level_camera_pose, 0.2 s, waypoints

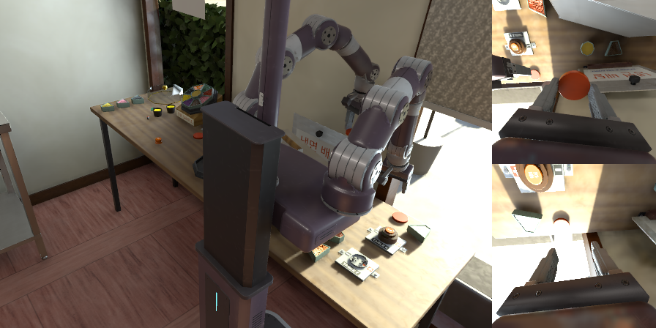R 577 772 1130, 27 90 34, -77 0 63, 64. L 434 625 1269, 0 100 -1, -46 1 89, 58. Base. Camera 946, 2 53 85, 100 -5 0
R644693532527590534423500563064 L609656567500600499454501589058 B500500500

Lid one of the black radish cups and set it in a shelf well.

L608656567500600500454500589048 B527504516
